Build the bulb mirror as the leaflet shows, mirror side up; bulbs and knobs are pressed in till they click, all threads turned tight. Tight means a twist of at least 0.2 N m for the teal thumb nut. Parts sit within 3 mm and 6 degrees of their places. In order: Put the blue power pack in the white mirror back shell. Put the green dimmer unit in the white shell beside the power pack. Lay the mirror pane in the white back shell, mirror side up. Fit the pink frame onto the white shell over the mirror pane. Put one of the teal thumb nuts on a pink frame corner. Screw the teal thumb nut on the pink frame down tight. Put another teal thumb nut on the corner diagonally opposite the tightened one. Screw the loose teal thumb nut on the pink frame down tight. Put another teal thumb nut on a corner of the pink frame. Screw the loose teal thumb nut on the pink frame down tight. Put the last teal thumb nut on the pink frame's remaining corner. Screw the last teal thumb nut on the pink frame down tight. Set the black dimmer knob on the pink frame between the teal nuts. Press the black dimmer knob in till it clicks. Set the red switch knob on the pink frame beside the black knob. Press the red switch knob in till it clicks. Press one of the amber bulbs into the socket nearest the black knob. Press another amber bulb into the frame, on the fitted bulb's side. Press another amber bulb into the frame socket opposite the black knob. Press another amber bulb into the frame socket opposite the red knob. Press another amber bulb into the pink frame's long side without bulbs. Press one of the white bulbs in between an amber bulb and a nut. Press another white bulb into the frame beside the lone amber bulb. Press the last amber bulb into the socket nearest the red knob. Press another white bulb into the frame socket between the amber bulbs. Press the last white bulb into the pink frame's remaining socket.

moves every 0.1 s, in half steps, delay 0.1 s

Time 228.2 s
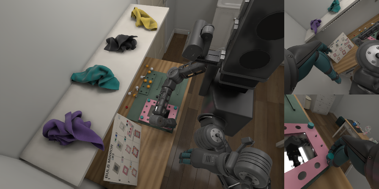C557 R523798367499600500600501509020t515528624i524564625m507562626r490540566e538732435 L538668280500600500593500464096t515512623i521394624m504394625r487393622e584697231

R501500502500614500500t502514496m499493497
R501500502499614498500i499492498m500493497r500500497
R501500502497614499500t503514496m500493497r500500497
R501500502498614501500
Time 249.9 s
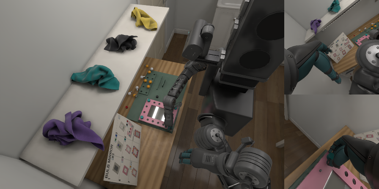C557 R523798368499600501497501400027t515526624i524567626m507568626r490540566e575747465 L538668280500600500593500464096t515512623i521394624m504394625r487393622e584697231

R497498497499386498500
R499498496499384498500
R499498498499384498500
R499500498502386499500
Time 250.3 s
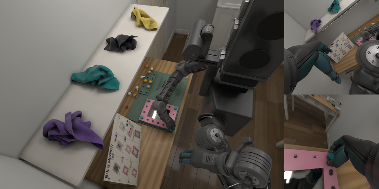C557 R523798368499600499571501430027t515526624i524567626m507568626r490540566e555740457 L538668280500600500593500464096t515512623i521394624m504394625r487393622e584697230

R501500497502386499500
R501500497502386499500
R499498498502386499500
R499498498503392501500
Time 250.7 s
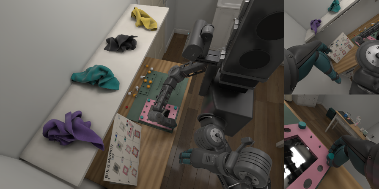C557 R523798368499600499600501504027t515526624i524567626m507568626r490540566e541734440 L538668280500600500593500464096t515512623i521394624m504394625r487393622e584697231

R499498498503430501500
R500500500
R499500503502496499500
R500500500
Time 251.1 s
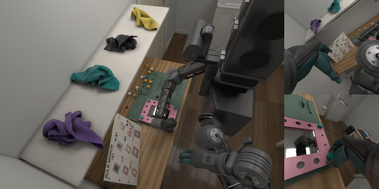C557 R523798367499600499590501544027t515526624i524567626m507568626r490540566e536730431 L538668280500600500593500464096t515512623i521394624m504394625r487393622e584697231

Rt500505500i500494500m500494500
R500500500500502500500
R500500500500506500500i500494500m500494500
R500500500500520500500i499497499m500498499
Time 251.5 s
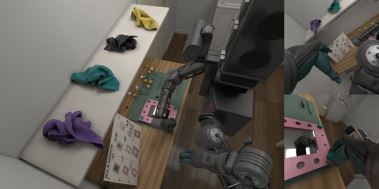C557 R523798368499600500590501544020t515529625i524564626m507564626r490540566e536730431 L538668280500600500593500464096t515512623i521394624m504394625r487393622e584697231

R500500500500536500500t500508498i499495498m499496498r500501499
R500500500500568500500t501513496i498493498m499494497r500500497
R500500500500596500500t502514496i499493498m499493497
R500500500500610500500t502515496i499492498m500492497r500500497
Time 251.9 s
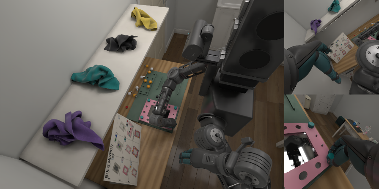C557 R523798368499600500600501508018t515530624i524563626m506563626r490540564e539733436 L538668280500600500593500464096t515512623i521394624m504394625r487393622e584697231

R500500500498612501500t502514496r500500497
R500500500498612501500
R501500502497614499500r500500497
R500500500499614498500
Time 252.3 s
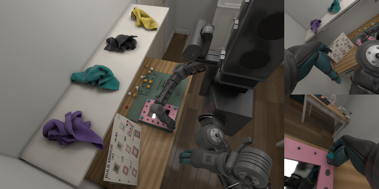C557 R523798368499600500581501441018t515530624i525562626m507563625r490540561e551740451 L538668280500600500593500464096t515512623i521394624m504394625r487393622e584697231

R500500500500612500500r500501497
R500500500500612500500
R502500499498614501500
R502500499498614501500t503514496r500501499
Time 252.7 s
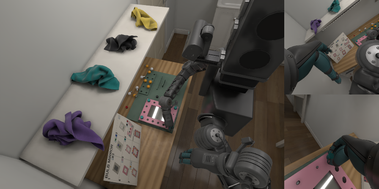C557 R523798368500600501511501401018t515530624i525562626m507563626r490541557e570746463 L538668280500600500593500464096t515512623i521394624m504394625r487393622e584697231

R502500499500614500500
R502500499500614500500e613554442
R501500497500614500500i498492497r500501499
R502500499500614500500
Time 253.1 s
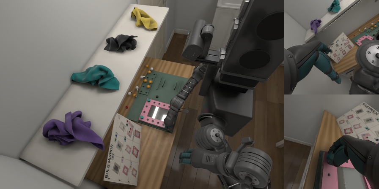C557 R523798368500600500427499431018t515530624i525562626m507563626r490542556e592755459 L538668280500600500593500464096t515512623i521394624m504394625r487393622e584697230

R500500500502614499500
R499500498502614499500
R499500498502614499500e544514358
R499500498502614499500
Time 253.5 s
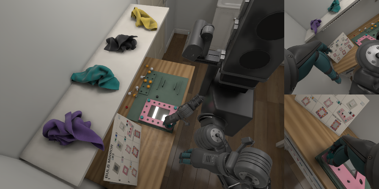C557 R523798368499600499400499507018t516530624i524562625m506563625r490543556e611763434 L538668280500600500593500464096t515512623i521394624m504394625r487393622e584697231

R499498498502608499500
R501498497502570499500e496494414
hold
hold
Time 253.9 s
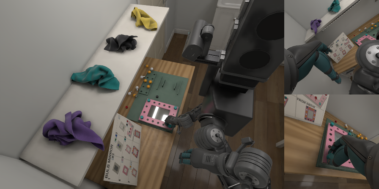C557 R523798368499600499422499563018t515530624i524562625m506563625r490543556e615763410 L538668280500600500593500464096t515512623i521394624m504394625r487393622e584697231

Rt502511497i499495499m500495498
Rt501508498i499496499m500496499
Rt500503500i500498500m500499500
R500500500499494498500t500499500i500501500m500501500
R500500500500482500500t500497500i500503500m500503500
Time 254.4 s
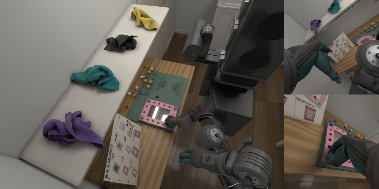C557 R523798368499600500422499563019t515529624i524563626m507563626r490543556e614763409 L538668280500600500593500464096t515512623i521394624m504394625r487393622e584697231

R500500500500464500500t500496499i500504499m500504499
R501500502500432500500t500497500
R501500502500404500500t500499500r500500501e486502620
R501500504500390500500i499501500r500499505
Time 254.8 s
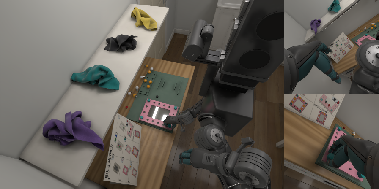C557 R524798368500600500405500530027t515525624i525567625m507568625r490543556e614764418 L538668280500600500593500464096t515512623i521394624m504394625r487393622e584697231

R499500503500386500500t500501500r500497506
R500500500498386501500r500498507e429474634
R498500501498386501500r500499505
R497500503498386501500r500500504
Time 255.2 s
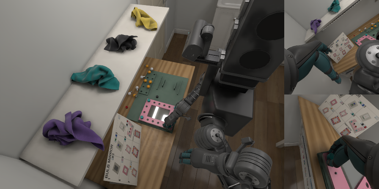C557 R524798368499600501413500451027t515526624i524567625m507568625r490540563e605761446 L538668280500600500593500464096t515512623i521394624m504394625r487393622e584697231

R499500503497386499500
R499498503499386498500
R497498503499386498500
R496500499499386498500e392458495
